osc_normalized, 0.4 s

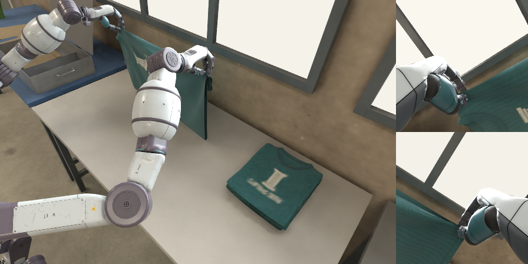R 1012 -312 1187, 55 -3 -84, 84 -3 55, 0, tips 21 53 151, 26 72 154, 6 68 153. L 1038 301 1188, 55 -2 -84, -84 3 -55, 0, tips 24 -53 150, 32 -73 154, 6 -71 153. Base. Camera 294 -903 1709, 56 48 -68, 67 -74 3

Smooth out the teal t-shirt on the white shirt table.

[-0.236, 0.010, -0.216, 0.002, 0.053, 0.003, 1.00, 0.000, 0.000, 0.000, 0.000, 0.000, 0.000, 0.000, 0.000, 0.000, -0.241, 0.011, -0.218, 0.004, 0.044, 0.010, 1.00, 0.000, 0.000, 0.000, 0.000, 0.000, 0.000, 0.000, 0.000, 0.000, 0.000, 0.000, 0.000]
